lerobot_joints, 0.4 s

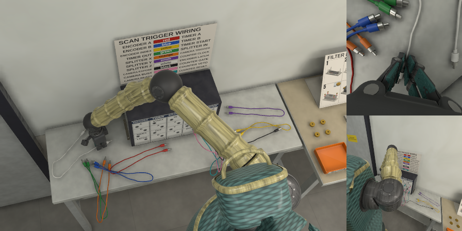R joints 108 -5 25 77 -38 -38 146, 814 48 18, 0 -1 -100, 98 -20 0, 11. Torso joints 787. Base. Camera 11 340 1729, 36 -34 -87, -65 -76 3
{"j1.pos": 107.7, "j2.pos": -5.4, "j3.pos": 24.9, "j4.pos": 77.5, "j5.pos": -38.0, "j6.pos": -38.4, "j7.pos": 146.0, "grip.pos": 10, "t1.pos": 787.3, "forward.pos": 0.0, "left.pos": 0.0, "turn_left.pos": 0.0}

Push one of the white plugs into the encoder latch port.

{"j1.pos": 109.0, "j2.pos": -5.2, "j3.pos": 25.1, "j4.pos": 78.3, "j5.pos": -37.3, "j6.pos": -38.8, "j7.pos": 145.7, "grip.pos": 0, "t1.pos": 787.4, "forward.pos": 0.0, "left.pos": 0.0, "turn_left.pos": 0.0}
